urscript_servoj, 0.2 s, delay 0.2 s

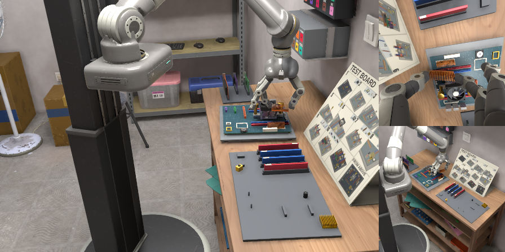R joints -67 58 -56 108 47 60 136, 536 210 125, 1 0 -100, -100 -9 -1, 53, tips 0 -40 175, 30 96 176, 0 37 177, -30 94 176. Torso joints 878. Base. Camera 713 -1104 717, -33 83 -46, 94 34 -7
servoj([-1.1672, 1.0133, -0.9818, 1.8920, 0.8253, 1.0554, 2.3787])
rq_move(166)
set_thumb([0.000, -0.040, 0.175])
set_index([0.030, 0.096, 0.176])
set_middle([0.000, 0.037, 0.177])
set_ring([-0.030, 0.094, 0.176])
set_torso([0.878])
set_base([0.000, 0.000, 0.0000])

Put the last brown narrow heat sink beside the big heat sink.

servoj([-1.3365, 1.0185, -0.9868, 1.8495, 0.7972, 1.0887, 2.4657])
rq_move(190)
set_thumb([0.000, -0.014, 0.169])
set_middle([0.000, 0.001, 0.165])
set_base([0.000, 0.000, 0.0005])
